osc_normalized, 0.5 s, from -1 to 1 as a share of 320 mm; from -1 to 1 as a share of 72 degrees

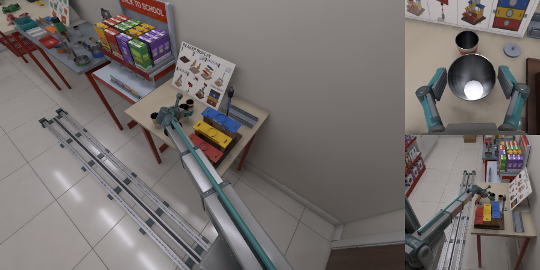R 503 754 891, 79 23 -58, 28 -96 0, 81. Base. Camera 11 216 1638, 45 37 -81, 64 -77 0

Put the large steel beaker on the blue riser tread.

[0.000, 0.000, -0.001, -0.002, -0.002, 0.002, 0.37, 0.000, 0.000, 0.000]
